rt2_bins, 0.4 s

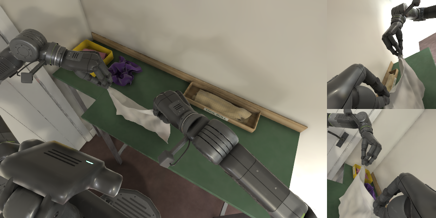R 399 -15 290, 21 41 -89, 39 80 46, 0, tips 15 38 125, 23 45 124, 7 48 126, -10 43 56, -22 42 51. L 403 182 289, 20 -43 -88, -37 80 -47, 0, tips 16 -39 125, 23 -47 124, 9 -52 127, -10 -43 56, -22 -42 51. Base. Camera 146 -154 775, 47 23 -85, 49 -87 4

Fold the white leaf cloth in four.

0 128 128 128 128 128 128 254 128 128 128 128 128 128 128 128 128 128 128 128 128 128 128 128 128 128 128 128 128 254 128 128 128 128 128 128 128 128 128 128 128 128 128 128 128 128 128 128
